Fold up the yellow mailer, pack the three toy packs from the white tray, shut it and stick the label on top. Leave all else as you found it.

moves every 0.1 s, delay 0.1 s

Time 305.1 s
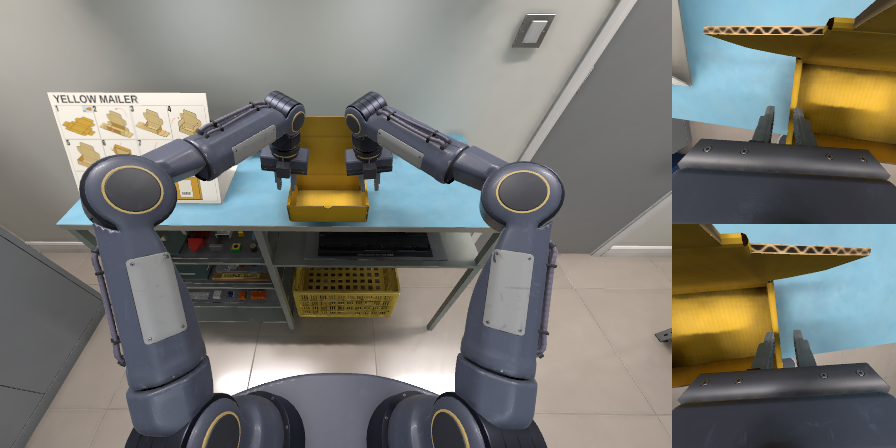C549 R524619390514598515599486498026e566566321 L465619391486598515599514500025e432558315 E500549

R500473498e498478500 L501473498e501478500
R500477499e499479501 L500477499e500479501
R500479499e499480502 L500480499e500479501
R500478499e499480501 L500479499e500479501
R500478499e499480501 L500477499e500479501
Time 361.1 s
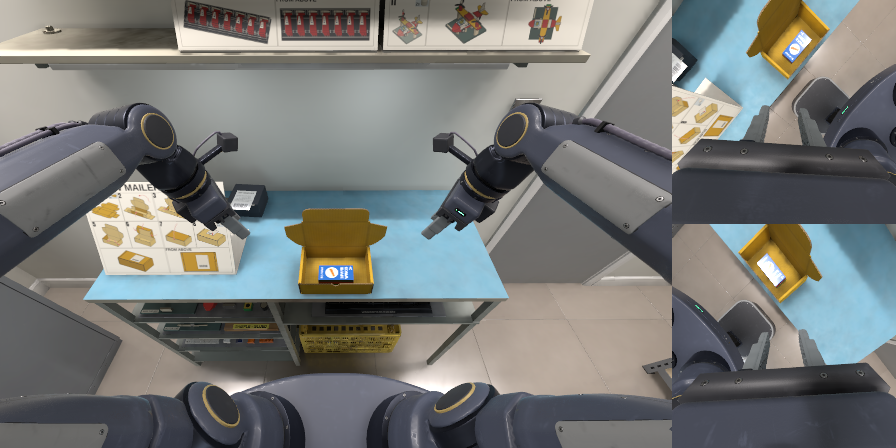C548 R547597337474595517559502581040e570532249 L452597337526595517559499419039e425533250 E500549

hold
hold
R500500499 L500500499
R500504499e500504500 L500504499e500504500
R500509499e500510500 L500509499e500510500
R500515499e500516500 L500515499e500516500
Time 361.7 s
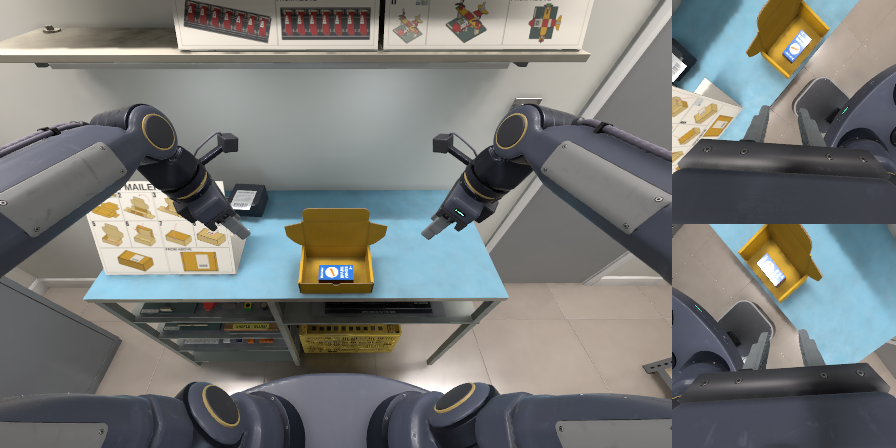C548 R547598337474595517559502581040e571531250 L452598337526595517559499419039e424532250 E500549

R500519499e500520500 L500519499e500520500
R500524499e500522500 L500524499e500522500
R500527499e501523500 L500527499e500522500
R500527498e501523500 L500527499e499523500
R500523499e501522500 L500523498e499522500
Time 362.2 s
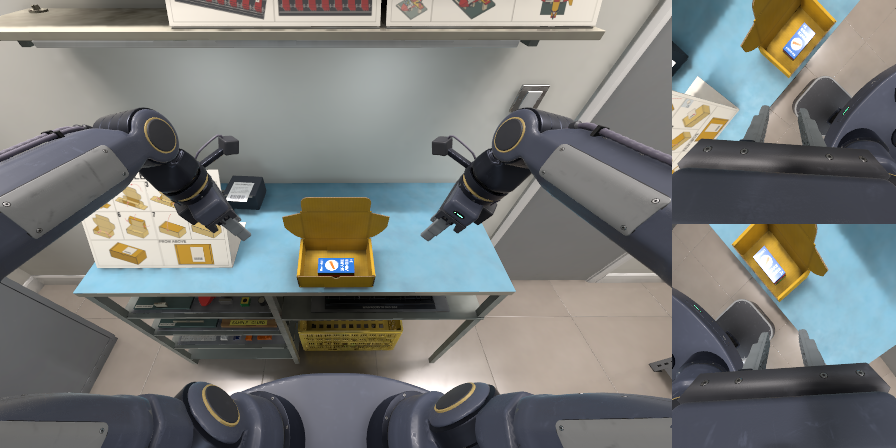C548 R547599337474595517559502581040e571531250 L452599337526595517559499419039e424531250 E500549

R500518499e500521500 L500519498e500521499
R500519499e500521500 L500519499e501521500
R500521499e500522500 L500521499e500522500
R500521499e499522500 L500521499e500522500
R500521499e500522500 L500521499e500522500
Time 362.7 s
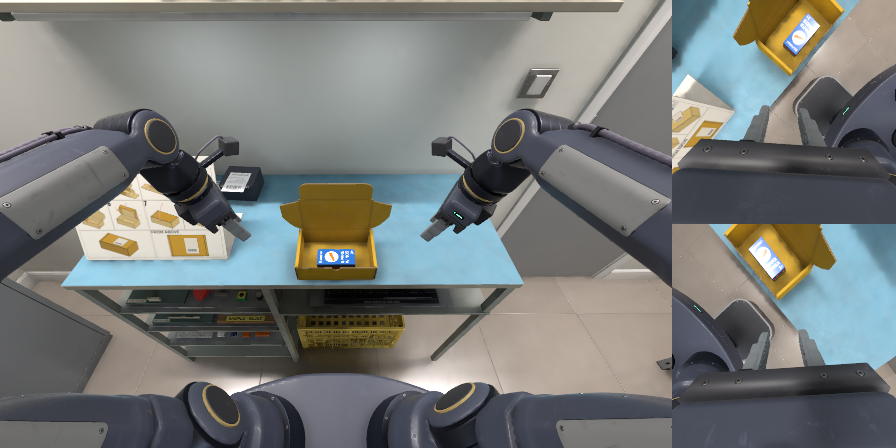C548 R547599337474595517559502581040e571531250 L452599337526595517559499419039e424532250 E500549

R500521499e500521500 L500521499e500521500
R500522499e500522500 L500521499e500522500
R500521499e500522500 L500521499e500522500
R500520499e500522500 L500520499e500522500
R500522499e500522500 L500522499e500522500
